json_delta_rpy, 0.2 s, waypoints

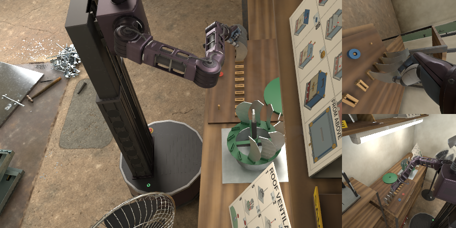R 474 46 128, 49 -6 -87, 11 99 0, 0, tips 13 31 105, 13 49 106, 5 36 63, -8 34 55, -18 33 50. Base. Camera 379 -1284 1356, -13 62 -77, 98 -2 -18

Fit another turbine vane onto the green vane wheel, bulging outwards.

{"arm": {"position": {"x": 0.0, "y": -0.4, "z": -0.9}, "rotation": {"roll": 0.2, "pitch": -0.3, "yaw": -0.7}, "thumb": {"thumb_x": 0.0, "thumb_y": 4.5, "thumb_z": -0.1}, "index": {"index_x": 0.5, "index_y": -6.0, "index_z": -0.5}, "middle": {"middle_x": -0.3, "middle_y": -0.3, "middle_z": -0.4}, "ring": {"ring_x": 0.0, "ring_y": 0.0, "ring_z": -0.5}, "little": {"little_x": -0.5, "little_y": 0.1, "little_z": -0.7}}, "base": {"forward": 0.0, "left": -0.1, "turn_left": 0.0}}
